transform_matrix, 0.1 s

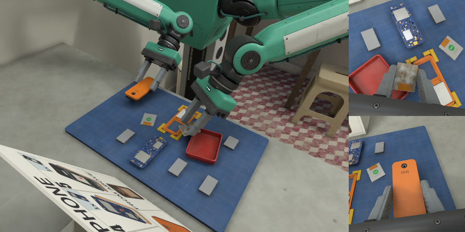R 458 125 54, 81 4 -58, 5 -100 -1, 47. L 521 326 54, 45 -27 -85, -52 -86 0, 35. Camera 895 525 468, -61 -40 -68, -59 80 6
right matrix: 0.584 0.047 0.811 0.458 0.022 -0.999 0.042 0.125 0.812 -0.007 -0.584 0.054; gripper: 0.047
left matrix: 0.726 -0.518 0.451 0.521 -0.441 -0.855 -0.273 0.326 0.528 0.000 -0.849 0.054; gripper: 0.035

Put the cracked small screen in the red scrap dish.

right matrix: 0.584 0.046 0.811 0.458 0.022 -0.999 0.042 0.125 0.812 -0.007 -0.584 0.054; gripper: 0.037
left matrix: 0.644 -0.652 0.399 0.522 -0.558 -0.758 -0.338 0.337 0.523 -0.006 -0.852 0.055; gripper: 0.030
